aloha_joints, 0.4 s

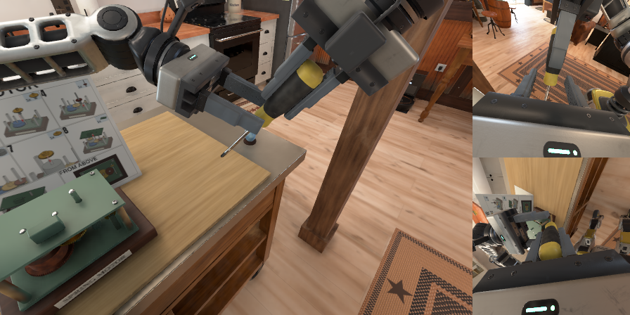R joints 121 27 -95 101 -50 60 -109, 383 51 330, 0 59 -81, 0 -81 -59, 29. L joints 103 66 -94 117 153 -46 119, 383 80 308, 0 -93 -36, -100 0 0, 55. Torso joints 485. Base. Head 18 41. Camera 120 26 456, 72 24 -66, 31 -95 0
[1.797, 1.146, -1.647, 2.034, 2.675, -0.803, 2.075, 0.50, 2.113, 0.478, -1.656, 1.766, -0.877, 1.039, -1.903, 0.26, 0.485, 0.000, 0.000, 0.000, 0.317, 0.715]

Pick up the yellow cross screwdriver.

[1.741, 1.269, -1.529, 1.966, 2.699, -1.005, 2.048, 0.50, 2.113, 0.479, -1.654, 1.766, -0.876, 1.039, -1.904, 0.17, 0.485, 0.000, 0.000, 0.000, 0.318, 0.715]
